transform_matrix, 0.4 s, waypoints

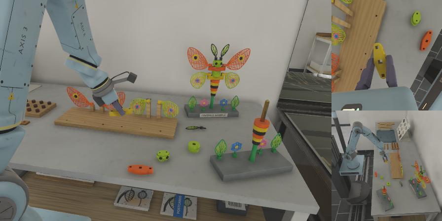R 472 -84 140, 25 -42 -87, -86 -52 0, 27. Base. Camera -126 -317 464, 88 13 -45, 16 -99 4
matrix: 0.452 -0.855 0.253 0.472 -0.746 -0.518 -0.419 -0.084 0.490 0.000 -0.872 0.140; gripper: 0.027
base: 0.000 0.000 0.000

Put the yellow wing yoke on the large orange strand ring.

matrix: 0.407 -0.884 0.228 0.462 -0.768 -0.467 -0.438 -0.225 0.494 0.003 -0.870 0.187; gripper: 0.025
